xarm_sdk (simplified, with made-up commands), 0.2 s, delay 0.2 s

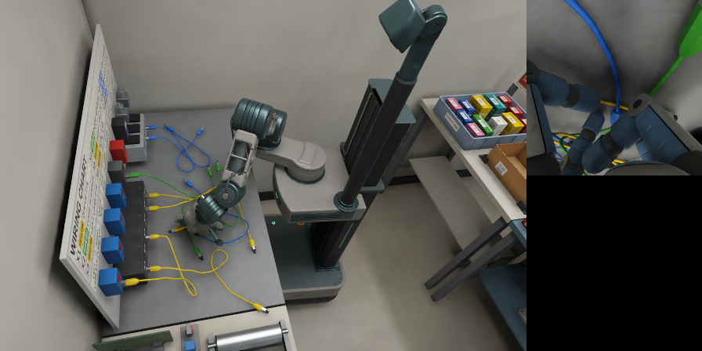R 476 174 830, 24 -35 -90, 95 -11 30, 44, tips 0 -31 128, -24 0 98, 0 31 157, -31 0 158. Base. Camera 414 835 1916, -15 -62 -77, -99 12 10
arm.set_servo_cartesian([476.4, 173.7, 829.6, 161.7, 17.7, 77.6])
arm.set_gripper_position(231)
arm.move_thumb(0.0, -31.2, 127.9)
arm.move_index(-23.5, 0.0, 98.2)
arm.move_middle(0.0, 31.4, 157.4)
arm.move_ring(-31.1, 0.0, 157.5)
base.move(0.0, 0.0, 0.0)

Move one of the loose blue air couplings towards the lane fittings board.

arm.set_servo_cartesian([481.1, 172.9, 829.5, 162.2, 17.2, 75.2])
arm.set_gripper_position(228)
arm.move_thumb(0.0, -31.3, 128.0)
arm.move_index(-23.4, 0.0, 98.4)
arm.move_middle(0.0, 30.4, 156.8)
arm.move_ring(-31.0, 0.0, 157.7)
base.move(0.2, 0.0, 0.0)
